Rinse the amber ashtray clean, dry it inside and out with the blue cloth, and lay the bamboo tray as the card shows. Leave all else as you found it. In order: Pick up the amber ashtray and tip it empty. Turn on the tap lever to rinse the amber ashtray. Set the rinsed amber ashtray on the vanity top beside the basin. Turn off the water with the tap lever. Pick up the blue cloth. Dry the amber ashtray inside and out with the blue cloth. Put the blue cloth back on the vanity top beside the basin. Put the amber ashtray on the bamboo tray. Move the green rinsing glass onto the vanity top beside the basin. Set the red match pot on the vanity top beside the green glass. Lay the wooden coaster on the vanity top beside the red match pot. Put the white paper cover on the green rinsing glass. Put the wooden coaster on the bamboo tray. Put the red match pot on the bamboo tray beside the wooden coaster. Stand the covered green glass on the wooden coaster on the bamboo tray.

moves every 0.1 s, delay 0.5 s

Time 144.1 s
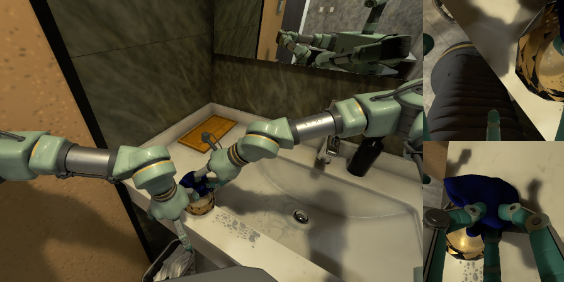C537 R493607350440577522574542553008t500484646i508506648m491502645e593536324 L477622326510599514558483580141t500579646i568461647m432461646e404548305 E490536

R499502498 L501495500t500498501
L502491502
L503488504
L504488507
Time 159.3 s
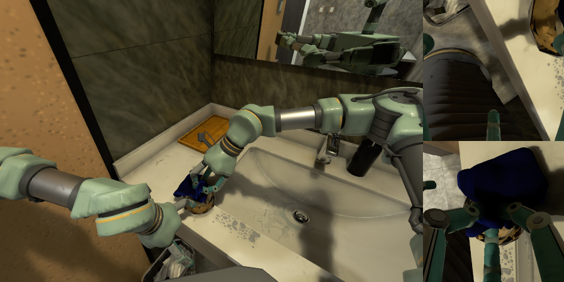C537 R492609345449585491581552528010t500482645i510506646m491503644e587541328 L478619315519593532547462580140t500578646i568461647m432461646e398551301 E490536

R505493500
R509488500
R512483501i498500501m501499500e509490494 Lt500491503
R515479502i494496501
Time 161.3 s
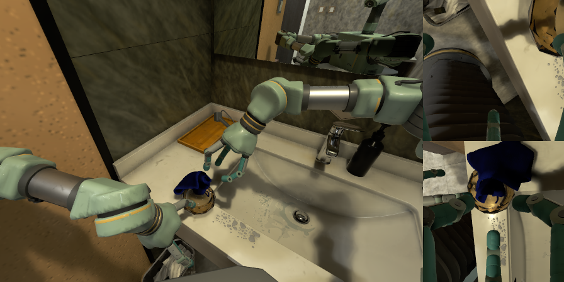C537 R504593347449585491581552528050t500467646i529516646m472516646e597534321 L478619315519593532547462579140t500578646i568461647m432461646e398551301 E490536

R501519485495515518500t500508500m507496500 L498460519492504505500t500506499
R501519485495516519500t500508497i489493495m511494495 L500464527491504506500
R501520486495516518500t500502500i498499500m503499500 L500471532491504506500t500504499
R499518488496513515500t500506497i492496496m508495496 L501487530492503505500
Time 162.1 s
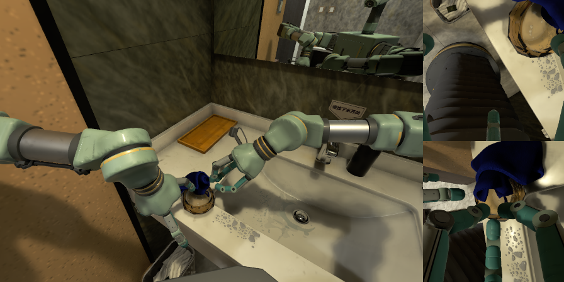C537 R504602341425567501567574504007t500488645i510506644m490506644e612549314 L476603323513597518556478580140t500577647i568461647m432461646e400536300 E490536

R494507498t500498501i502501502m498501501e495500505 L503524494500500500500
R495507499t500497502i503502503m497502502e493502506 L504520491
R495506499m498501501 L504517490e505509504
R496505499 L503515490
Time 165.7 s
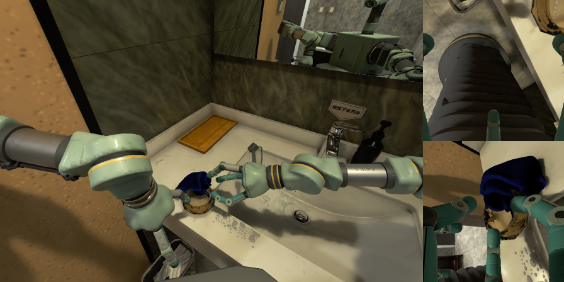C537 R503603343411538526536592489045t500470647i526515647m474515647e621567305 L473604310509598515557483580140t500578647i568461647m432461646e398535299 E490536

R492502502
hold
hold
hold
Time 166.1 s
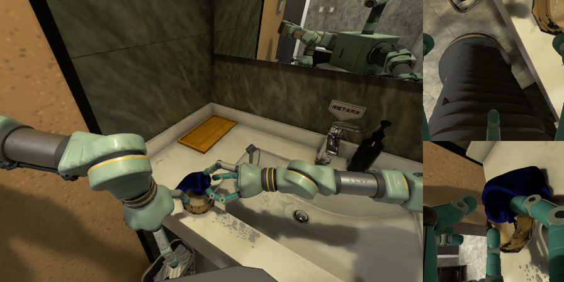C537 R499604345411535530533594489045t500470647i526515647m474515647e618575306 L473604310509599514557483580140t500578647i568461647m432461646e398535299 E490536

Rt500506500i496497500m504497500
hold
Rt500506500i496497500m504498500
Rt500506500i495497500m504498500
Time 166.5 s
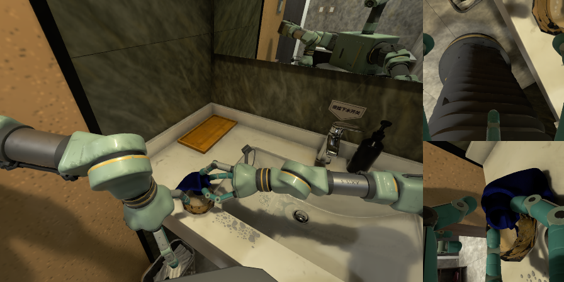C537 R497605346411534530533594489045t500470647i526515647m474515647e616576308 L473604310509599514557483580140t500578647i568461647m432461646e398535299 E490536

Rt500506500m504498500
Rt500506500i495497500m504498500
Rt500506500i495497500m504498500
Rt500506500i495497500m504498500
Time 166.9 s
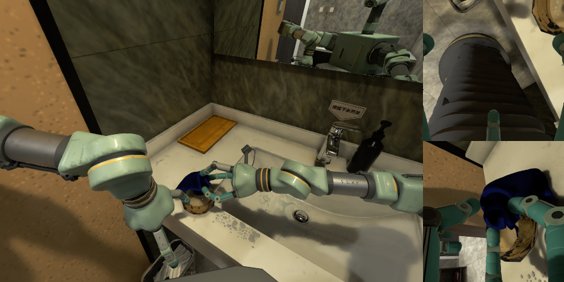C537 R497605346411534530533594489035t500476647i523513647m477513647e616576308 L473604310509599514557483580140t500578647i568461647m432461646e398535299 E490536

Rt500506500i495497500m504497500
Rt500506500i495497500m504497500
Rt500506500i495497500m504497500
Rt500506500i495497500m505497500
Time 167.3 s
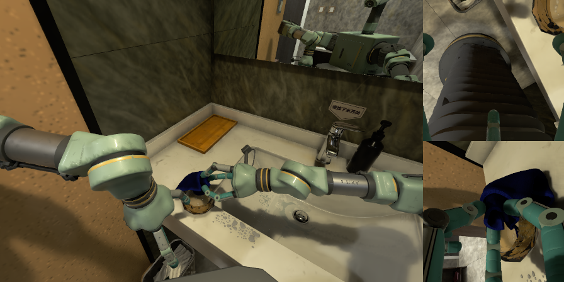C537 R497605346411534530533594489023t500483647i518510647m482511647e616576308 L473604310509599514557483580140t500578647i568461647m432461646e398535299 E490536

Rt500507499i494497499m505497500
Rt500508499i494496499m505497500
Rt500504498i493495498m506496499
Rt500503498i497497498m507496498
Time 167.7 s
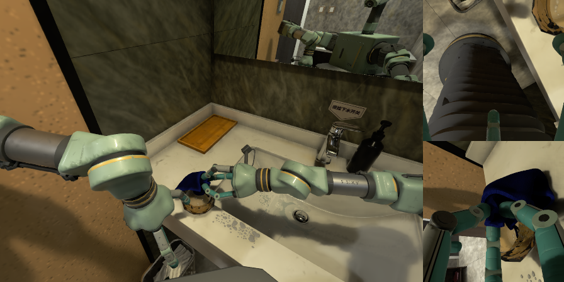C537 R497605346411534530533594489012t500489647i512507647m486508647e616576308 L473604310509599514557483580140t500578647i568461647m432461646e398535299 E490536

Rt500506497i495496497m505497497
Rt500519490i480488486m520489487
Rt500531480i466480471m533481472
Rt500537471i459475457m541476458
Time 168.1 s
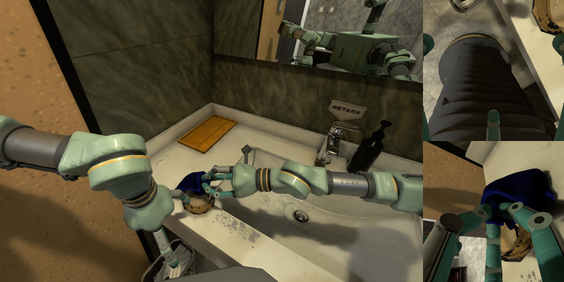C537 R497605346411534530533594489008t500491649i511508649m488507649e616576308 L473604310509599514557483580140t500578647i568461647m432461646e398535299 E490536

Rm540476459
hold
Ri460474458
hold
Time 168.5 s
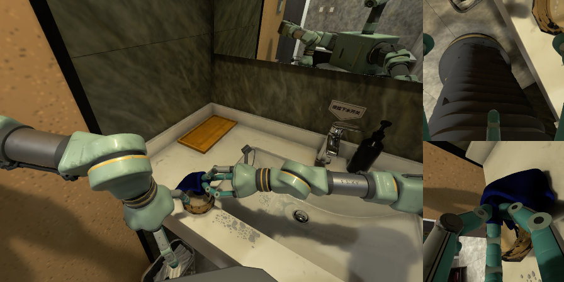C537 R497605346411534530533594489005t500493648i509508648m490507648e616576308 L473604310509599514557483580140t500578647i568461647m432461646e398535299 E490536

hold
hold
hold
R498498498
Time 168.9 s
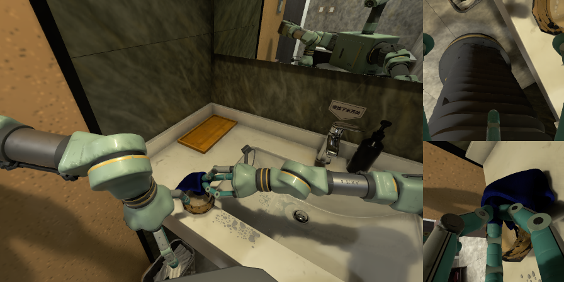C537 R497605346411534530533594489004t500494647i509508647m490507647e616576308 L473604310509599514557483580140t500578647i568461647m432461646e398535299 E490536

hold
hold
hold
hold
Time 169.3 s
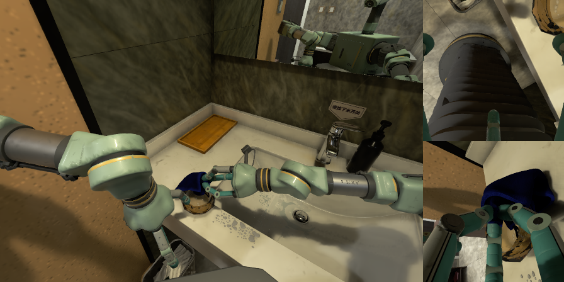C537 R497605346411534530533594489004t500494647i509508647m490507647e616576308 L473604310509599514557483580140t500578647i568461647m432461646e398535299 E490536

R499495499
R498490499
R496481500
R495474501e497483508
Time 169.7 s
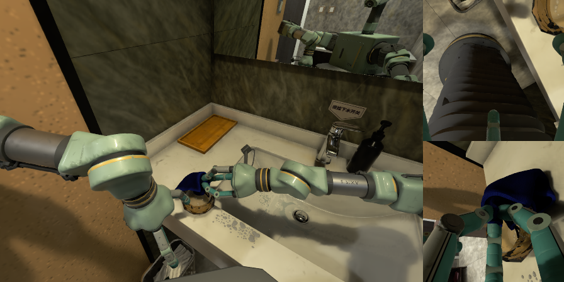C537 R497604346411534530533594489004t500494647i509508647m490507647e616576308 L473604310509599514557483580140t500578647i568461647m432461646e398535299 E490536

R494468502500500499500e494475511
R493464503500499497500
R489458505499497493500
R486452507498494489500
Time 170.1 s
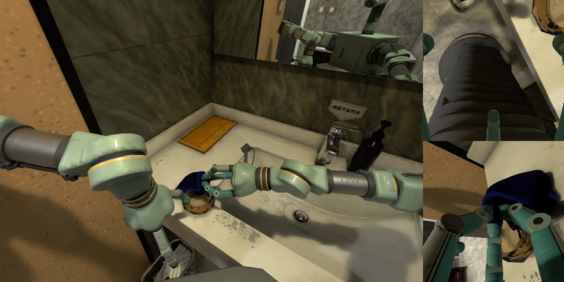C537 R497602346411534530533594489004t500494647i509508647m490507647e616575308 L473604310509599514557483580140t500578647i568461647m432461646e398535299 E490536

R484446510497492485500
R482443511496491482500
R481442511496490481500
R480442510496489480500
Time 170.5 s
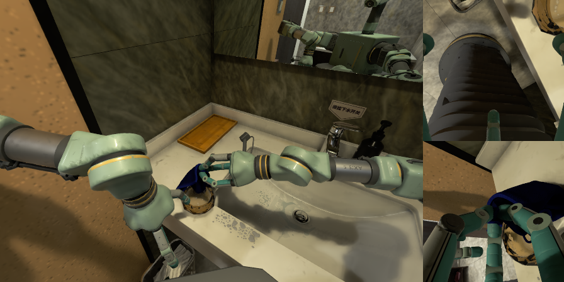C537 R495592348412537529535593489004t500494647i509508647m490507647e614566312 L473604310509599514557483580140t500578647i568461647m432461646e398535299 E490536

R480442509496488480500
R481444508496489481500
R484453505496491485500
R488465503497493489500
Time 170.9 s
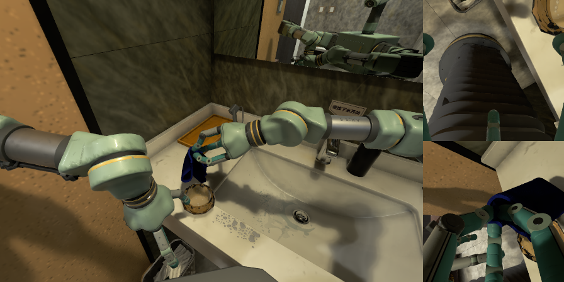C537 R490575352418553520552585490004t500494647i508508647m490507647e605544318 L473604310509599514557483580140t500578647i568461647m432461646e399535299 E490536

R493479501499496493500
hold
hold
hold
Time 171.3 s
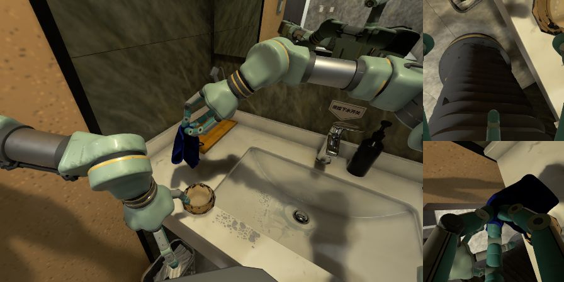C537 R484558355429570508570571494004t500494647i508508647m490507647e590527323 L473604310509599514557483580140t500578647i568461647m432461646e399535298 E490536

hold
hold
hold
R500500499
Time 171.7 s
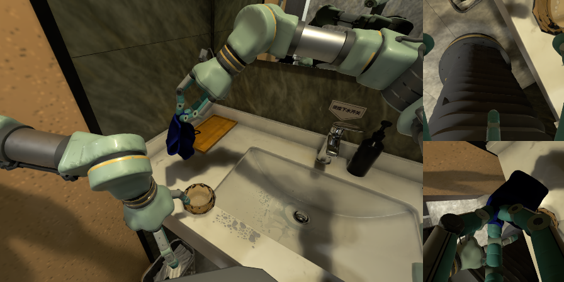C537 R483553355433574504574567496004t500494647i508508647m490507647e585523323 L473604310509599514557483580140t500578647i568461647m432461646e399535299 E490536

hold
hold
hold
hold
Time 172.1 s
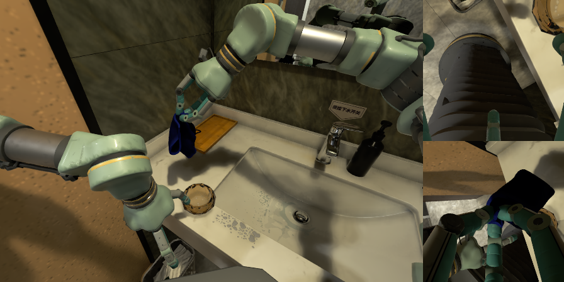C537 R482553355433574505574567496004t500494647i508508647m490507647e584523323 L473604310509599514557483580140t500578647i568461647m432461646e399535298 E490536

hold
hold
hold
hold
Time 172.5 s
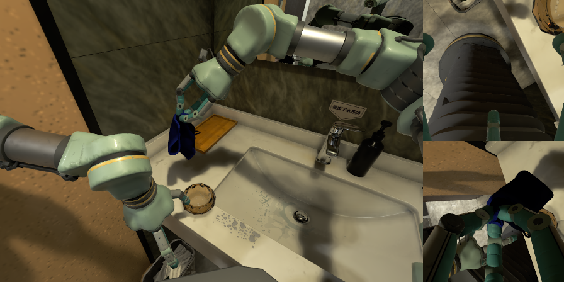C537 R483554355433574505574567496004t500494647i508508647m490507647e585523323 L473604310509599514557483580140t500578647i568461647m432461646e399535298 E490536

hold
hold
hold
hold
